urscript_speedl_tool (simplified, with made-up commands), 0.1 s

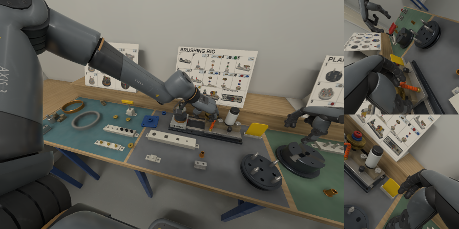R 444 316 261, 1 100 -1, 9 0 100, 54, tips 17 11 124, 27 81 125, 6 82 125, -13 40 67. L 146 363 381, 12 94 32, -98 6 19, 40, tips 16 -18 124, 26 -75 125, 6 -75 125, -13 -40 67. Base. Head 15 42. Camera 1399, 0 67 74, 100 0 0

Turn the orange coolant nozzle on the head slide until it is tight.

right: speedl(in_tool([0.000, 0.000, 0.000, 0.00, 0.00, 0.00]), a=5)
right: rq_move(113)
right: set_thumb([0.000, 0.000, 0.000])
right: set_index([0.000, 0.000, 0.000])
right: set_middle([0.000, 0.000, 0.000])
right: set_ring([0.000, 0.000, 0.000])
left: speedl(in_tool([0.012, -0.078, 0.043, -0.14, -0.46, -0.37]), a=5)
left: rq_move(170)
left: set_thumb([0.000, -0.020, 0.000])
left: set_index([0.000, 0.030, 0.000])
left: set_middle([0.000, 0.020, 0.000])
left: set_ring([0.000, 0.000, 0.000])
set_base([0.000, 0.000, 0.00])
set_head([0.00, 0.00])
